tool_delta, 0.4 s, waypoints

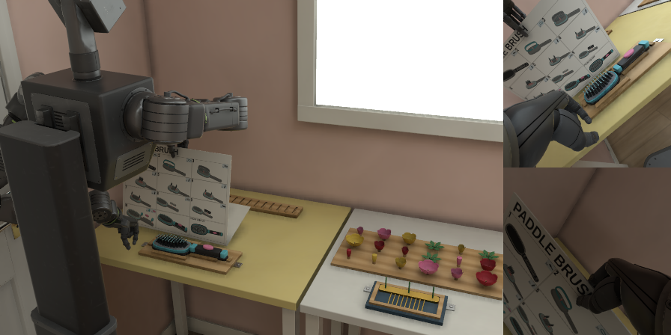R -282 685 1707, 0 100 -1, 24 1 97, 0, tips 13 30 105, 19 42 106, 4 40 102, -10 37 102, -23 41 91. L -395 867 1440, 0 100 0, -41 0 -91, 7, tips 13 -25 104, 13 -54 105, 5 -37 62, -8 -34 55, -18 -33 50. Base. Camera 1758, -1 40 92, 100 4 0

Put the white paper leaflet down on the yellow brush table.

R493536514499500500500t500518493i498491497m500497498r501497498l500500500 L500500500500500500501t500500500i499500500r500500499l500500499 B500500500
